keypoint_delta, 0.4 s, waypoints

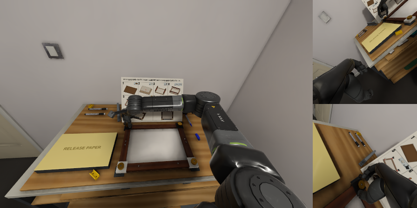R -143 464 453, 1 100 0, -55 0 83, 35, tips 15 22 124, 23 72 125, 7 72 125, -10 41 65, -21 40 59. L -507 397 -8, 0 100 0, 1 0 -100, 51, tips 15 -13 124, 24 -80 126, 6 -80 126, -10 -40 66, -21 -39 60. Base. Head -38 30. Camera 532, 4 57 82, 100 -6 0

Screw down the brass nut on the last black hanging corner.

R503500502525501527472501472i500500500m500499500r500499501l500499501 L500500500500501500500501500t500500500i500501500m500501500r500500500l500500500 B500500500 E501500
